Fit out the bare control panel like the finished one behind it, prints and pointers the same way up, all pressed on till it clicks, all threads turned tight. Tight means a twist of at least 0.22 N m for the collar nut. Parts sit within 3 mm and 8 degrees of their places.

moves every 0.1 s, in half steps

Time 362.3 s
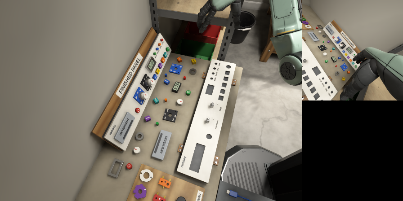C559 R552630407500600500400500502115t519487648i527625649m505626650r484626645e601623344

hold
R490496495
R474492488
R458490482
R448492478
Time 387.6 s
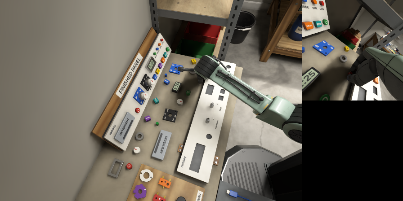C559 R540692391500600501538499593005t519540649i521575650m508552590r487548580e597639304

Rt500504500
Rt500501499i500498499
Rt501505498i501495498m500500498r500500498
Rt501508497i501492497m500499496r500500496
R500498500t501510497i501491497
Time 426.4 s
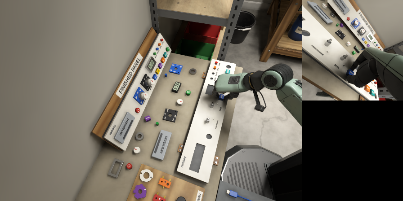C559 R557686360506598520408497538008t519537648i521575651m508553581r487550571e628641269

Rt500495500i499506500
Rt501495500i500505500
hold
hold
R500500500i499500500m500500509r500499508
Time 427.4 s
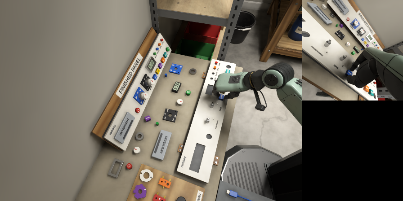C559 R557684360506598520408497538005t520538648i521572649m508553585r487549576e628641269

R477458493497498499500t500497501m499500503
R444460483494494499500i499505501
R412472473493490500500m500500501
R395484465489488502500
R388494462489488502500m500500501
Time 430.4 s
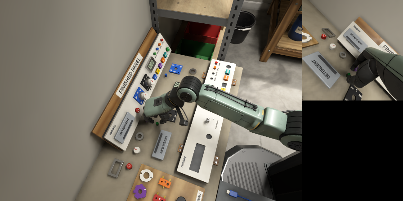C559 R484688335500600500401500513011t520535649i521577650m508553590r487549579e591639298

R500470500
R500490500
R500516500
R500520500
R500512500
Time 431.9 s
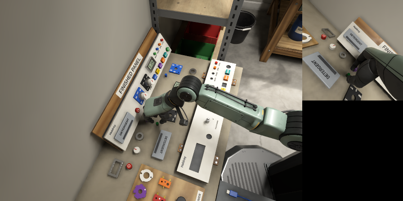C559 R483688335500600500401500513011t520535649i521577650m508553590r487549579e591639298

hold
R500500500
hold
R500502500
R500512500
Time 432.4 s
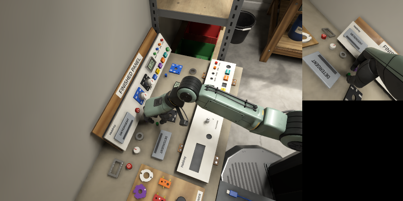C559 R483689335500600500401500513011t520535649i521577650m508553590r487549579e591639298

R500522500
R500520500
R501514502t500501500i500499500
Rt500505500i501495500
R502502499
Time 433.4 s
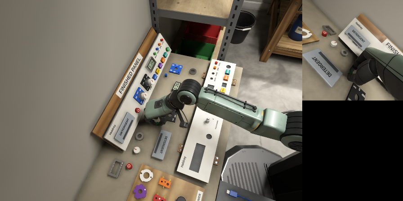C559 R484692335500600500401500513001t520541649i521570651m508553590r487549579e592639298

Rt500506498i501493498m500500497r500500497
Rt501509496i502490496m500500496
Rr500500496
R500496500t501510497i501490497m500500496r500500497
R500490500m500500496r500500497
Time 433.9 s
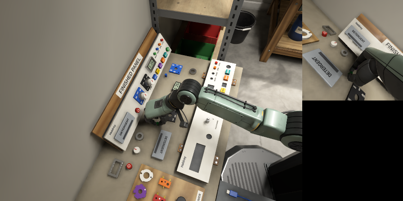C559 R484692335500600500401500513000t519542648i522569650m508553584r487549575e592639298

R505472504r500500497
R515458512m500500496r500501497
R538458530500504500500
R563464550499508498500m500500496r500501497
R580478563499508498500
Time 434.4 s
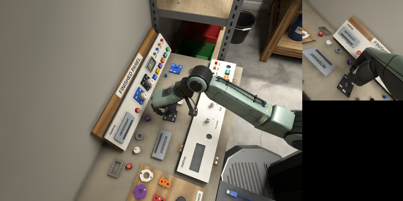C559 R494682343500600500401500517000t519542648i522569650m508553579r487550570e596640298

R586490569500508500500m500500497r500501497
R587496570500510500500
R589500569501510497500m500501498r500501498
R587500570501510497500
R587500570501510497500
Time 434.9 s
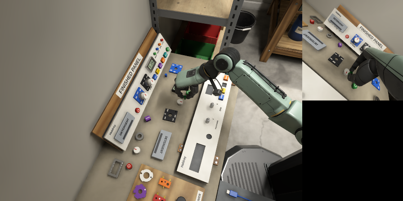C559 R518681363499600500403499526000t519542648i522569650m508554576r487551567e606642298

R587500570501510497500
R589500569500510500500
R590500571502510499500
R586502569501510497500
R576502561501508497500
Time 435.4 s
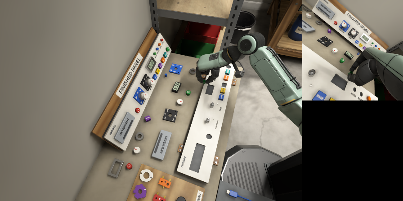C559 R542681382499600500406499535000t519542648i522569650m508554576r487551567e610642300

R566502553501508497500
R545506538
R526512522
R511512510502502499500
R504508502
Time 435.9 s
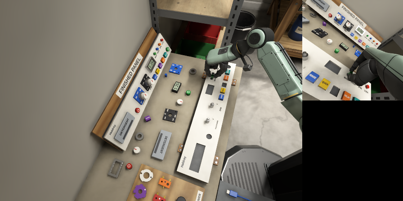C559 R551683389500600500407500538000t519542648i522569650m508554576r487551567e611642303

hold
R499502498
hold
hold
R500500500501500502500
R498500501
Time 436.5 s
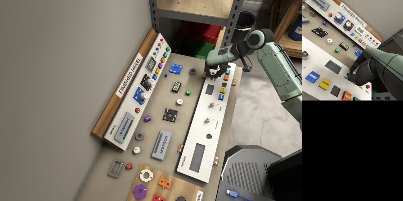C559 R551684389500600501407500538000t519542648i522569650m508554576r487551567e611642302

R498502501499500503500
hold
R501504502
R500504500
R500504500
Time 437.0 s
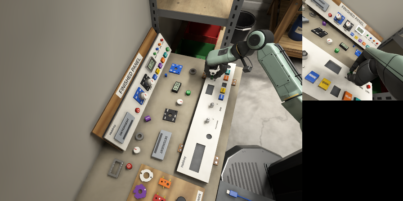C559 R551685389498600500407498538000t519542648i522569650m508554576r487551567e612642302

R500506500
R500506500t503510498
R500504500
hold
hold
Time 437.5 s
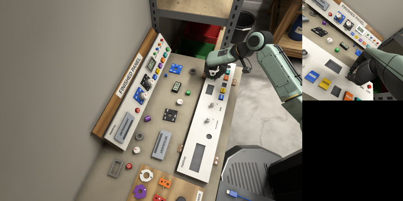C559 R551686389498600500407498538000t520542649i522569650m508554576r487551567e612642302

Rt501507498i501492498
Rt500502499i500497499
Rt500499500i500500499
Ri500501500
Ri500501500
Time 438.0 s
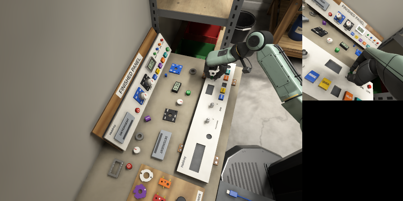C559 R551686389498600500407498538003t520540649i521570650m508554576r487551567e612642302

Rt500499500i500501500
Rt500497500i499503500
Rt500495500i499505500
Ri499504500
Rt500498500i500501500
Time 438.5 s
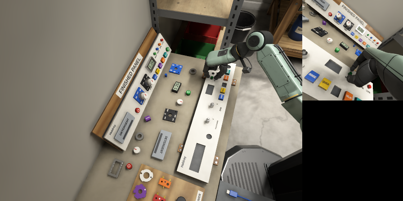C559 R551686389498600500407498538009t520536649i521575650m508554576r487551567e612642302

hold
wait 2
R500498500
R500494500
R500490500t500501500i500501500m500500502r500499504
R497488499t499500500i500502500m500499509r500499506
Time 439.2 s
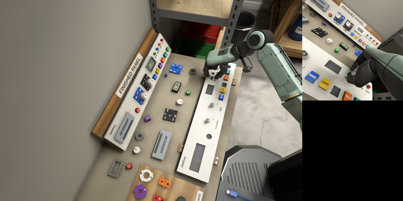C559 R551684389498600500407498538009t520536649i521575650m508554577r487550569e611642302

R481484496t499497500i499505500m500499506r500499506
R458482493500502500500t500493500i499508500m500497506r500499507
R428488491499504498500t500491500i499509500m500498505r500499506
R402498487499506498500r500499505
R388502483500506500500
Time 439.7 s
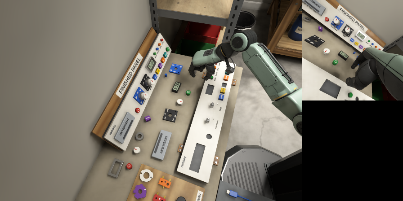C559 R533682386500600500409500541022t519527649i520585650m508551587r487549579e607641305

R385502483500506500500m500501502
R396506485500506500500
R412514487m500501502
R440524491501502502500m500501502
R468528494501502502500m500501501
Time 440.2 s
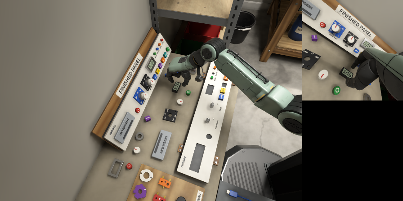C559 R510686383501600500410501544024t519527649i520586651m508552589r487549579e596638310

R489520498501502502500
R500512500
hold
R500502500
hold
hold
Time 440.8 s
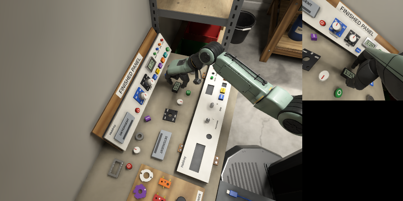C559 R509688383500600500411500545024t519527649i520586651m508552589r487549579e596638310

R500510500
R501520502
R501520502
R500514500t500502500i500496500
Rt500505500i500493500
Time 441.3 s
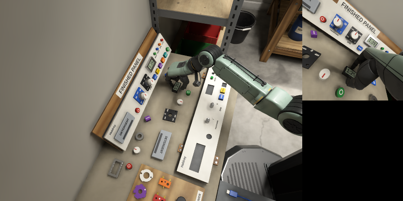C559 R509692383500600500411500545022t519528649i520584651m508552589r487549579e596638310

Rt500505500i500493500
Rt500505500i501493500
Rt500504500
Rt500500499i500497499
Rt500505499i500493498m500500499r500500499
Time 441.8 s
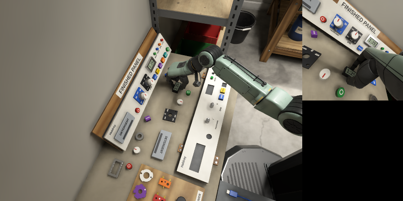C559 R509692383500600500411500545015t519531649i521578650m508552589r487549579e596638310

Rt501510498i501489497m500500496r500500496
Rt501514497i502487496
R500496500m500500496r500500496
R502488499t501514497i502487497m500500496r500500497
R506472498m500500496r500500497
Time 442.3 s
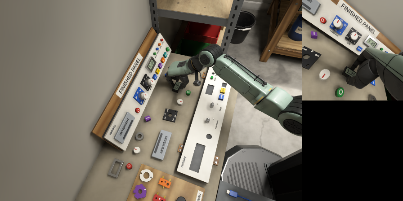C559 R509690383500600500411500545013t519533649i521576650m508553583r487549574e596638310

R518456495500498500500m500500496r500501497
R551454487500496500500
R585464477500496500500t502512497m500500496r500501497
R605480471499494498500i502488496r500501497
R611492470499494498500t502511498i502489497m500500497r500501497
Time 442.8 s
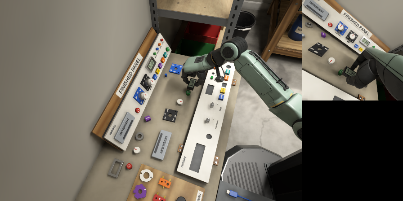C559 R529681378500600501409499541013t520532649i521576650m508553578r487550569e605641302

R602498474499494498500m500501498
R587502476499494498500t501513497i502487497r500501499
R562508482i501487496m500501499
R539514490497498499500
R517514497t501511497i501488497
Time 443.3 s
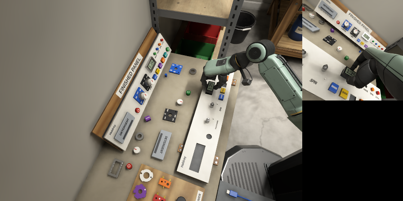C559 R547682373499600500408499538014t520532649i521576650m508554576r487551568e615643291

R504512500
Rt501513497i502488497
R500500500501500497500i502487496
Rt501512497i502488496
hold
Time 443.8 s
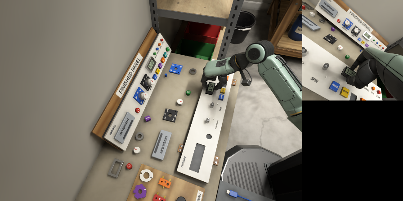C559 R547683373501600500408500538014t520532649i521576650m508554576r487551568e615643291

Rt501513497i502487497
hold
R497502499501502502500
hold
R500502500t502512497i502488496
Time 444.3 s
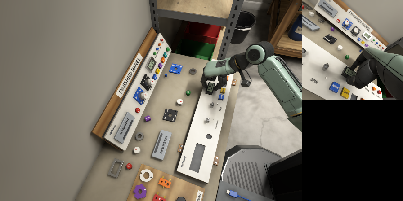C559 R546684373500600501408500539014t520533649i521576651m508554576r487551568e615643290

R500502500t501511498i501489497
R500504500t501510498i501490497
R500504500t501512497i501488497
R500504500t501513497
R500506500
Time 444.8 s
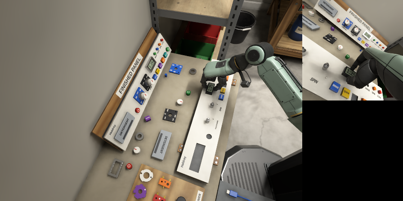C559 R547685373500600501408500539014t520533649i521577651m508554576r487551568e615643290

R500508500i502487496
hold
Rt502511498i502489497
Rt502513497i502488497
hold
